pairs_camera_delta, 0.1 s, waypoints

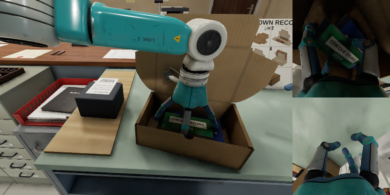R 448 6 338, -6 73 68, -25 64 -72, 10, tips 0 -12 123, 39 0 123, 0 12 123, -97 0 107. L 104 69 378, 0 84 54, 28 -52 81, 59, tips 0 35 123, 77 0 121, 0 -37 123, -79 0 121. Base. Head 17 33. Camera 1050, 0 -84 -55

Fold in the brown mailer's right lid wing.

R: position x=+0 y=+0 z=+0 rotation rx=+0.0 ry=+0.5 rz=+0.0 grip=+1 thumb thumb_x=+0 thumb_y=-1 thumb_z=+0 index index_x=-1 index_y=+0 index_z=+0 middle middle_x=+0 middle_y=+0 middle_z=+0 ring ring_x=+0 ring_y=+0 ring_z=+0 | L: position x=-1 y=+1 z=+1 rotation rx=+0.0 ry=-0.7 rz=-0.6 grip=-14 thumb thumb_x=+0 thumb_y=-17 thumb_z=-5 index index_x=-1 index_y=+0 index_z=+1 middle middle_x=+0 middle_y=+25 middle_z=-7 ring ring_x=+0 ring_y=+0 ring_z=+0 | base forward=+0 left=+0 turn_left=+0.0 | head pan=-0.3 tilt=+0.1
